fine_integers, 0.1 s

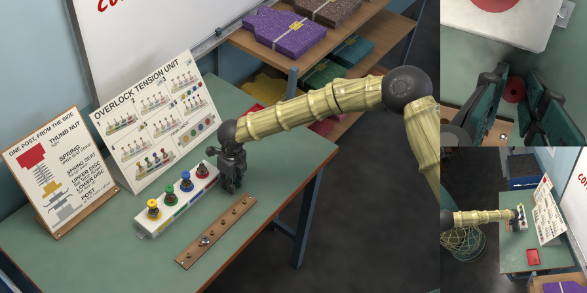R 832 -39 24, 0 0 -100, 26 -96 0, 23. Camera 32 509 1291, 56 -36 -75, -55 -84 -1
83195,-3911,2367,-31105,-4174,-52,2269

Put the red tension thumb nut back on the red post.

83215,-3937,3037,-31084,-4308,-49,0
